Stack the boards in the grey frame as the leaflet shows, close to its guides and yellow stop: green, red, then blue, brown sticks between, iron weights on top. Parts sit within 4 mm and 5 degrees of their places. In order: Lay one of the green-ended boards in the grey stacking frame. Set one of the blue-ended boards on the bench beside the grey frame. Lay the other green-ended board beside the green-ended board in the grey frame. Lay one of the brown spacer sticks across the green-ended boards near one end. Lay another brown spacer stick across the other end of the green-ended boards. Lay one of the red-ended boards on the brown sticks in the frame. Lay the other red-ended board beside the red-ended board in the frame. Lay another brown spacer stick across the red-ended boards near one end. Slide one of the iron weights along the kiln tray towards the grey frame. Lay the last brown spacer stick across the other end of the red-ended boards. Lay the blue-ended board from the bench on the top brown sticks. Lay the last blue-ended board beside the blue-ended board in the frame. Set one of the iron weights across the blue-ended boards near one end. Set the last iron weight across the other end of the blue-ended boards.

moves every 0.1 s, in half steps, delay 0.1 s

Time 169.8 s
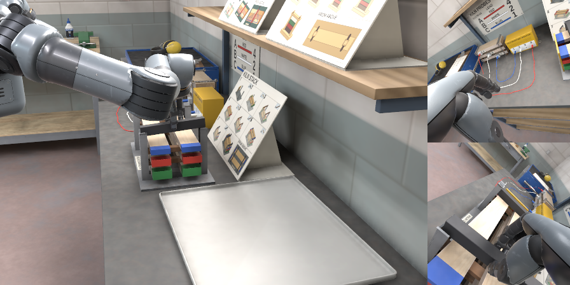C521 R470613580505600501471500596014t517533623i525563624m506563625r486561621e469558468 L355572661500600501432501426096t517513622i529394623m506393625r482393621e270568601

R499514498498500504500
R502516499497500510500
R503516500497500512500
R502512499499500508500t503536482
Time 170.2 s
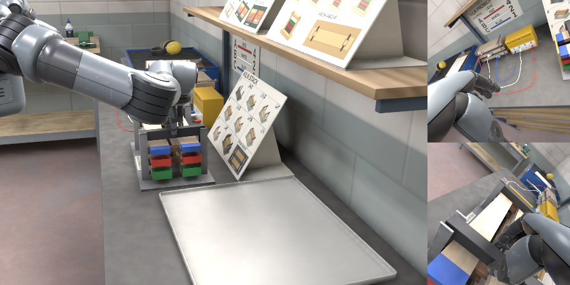C521 R470619580499600499471500596014t517533623i525563624m506563625r486561621e468561469 L355572661500600501432501426096t517513622i529394623m506393625r482393621e270568601

R500506500
R499502498
hold
hold
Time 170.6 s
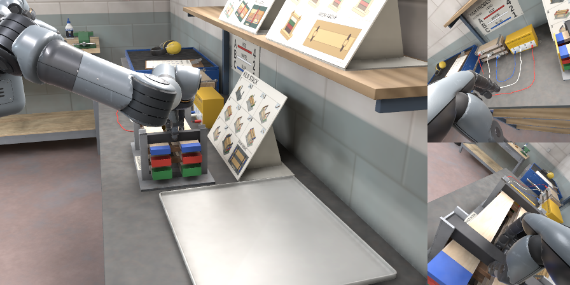C521 R470620580498600500471500596014t517533623i525563624m506563625r486561621e468562470 L355572660500600501432501426096t517513622i529394623m506393625r482393621e270568601

hold
R499498498t502528488i499483494m500490496r500495498
Rt500510497i500494498m500497499r500498499
R499496498t500499500i500501500m500501500r500501500
R499492498t500499500i500501500m500501500r500501500
R499480498t500499500i500502500m500502500r500502500
R500464497500502500500t500499500i500502500m500502500r500503500
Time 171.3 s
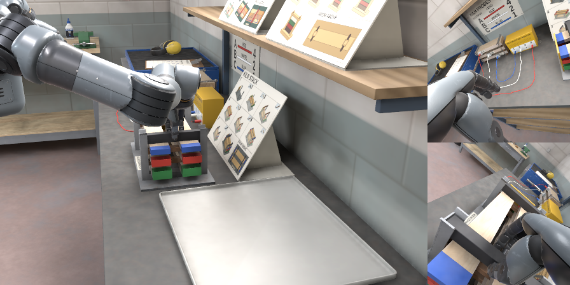C521 R470619580498600500471499596018t517530623i525565625m506564625r486563621e468561470 L355572660500600501432501426096t517513622i529394623m506393625r482393621e270568601

R503446488500508500500t500494500i501505500m500506500r499506500e508468484
R509432475499516498500t500489500i501510500m500509500r499509500
R518436458499524498500i501507500m500507500r499508500
R524446443498532501500t500494500i500503500
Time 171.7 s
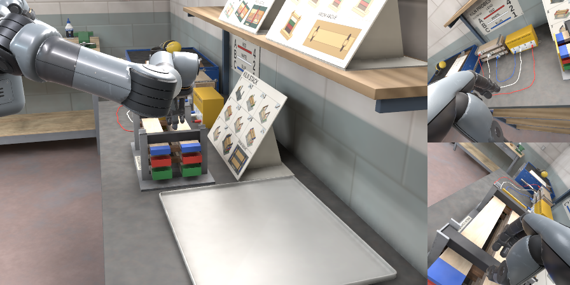C521 R471609577499600500477500597028t517525623i526570625m506570625r485569621e469555466 L355572661500600501432501426096t517513622i529394623m506393625r482393621e270568601

R528458432498534501500
R532466427499536498500
R532472427499536498500
R531478430499534498500
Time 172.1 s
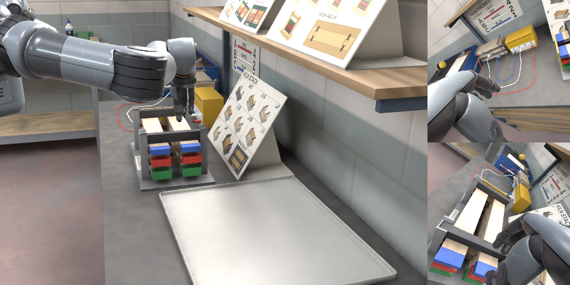C521 R478598561499600500507500600037t517519623i526573625m506573625r485574621e464539447 L355572660500600501432501427096t517513622i529394623m506393625r482393621e270568601

R528484438499524498500
R522488450497514500500
R513492475498508501500
R505498494
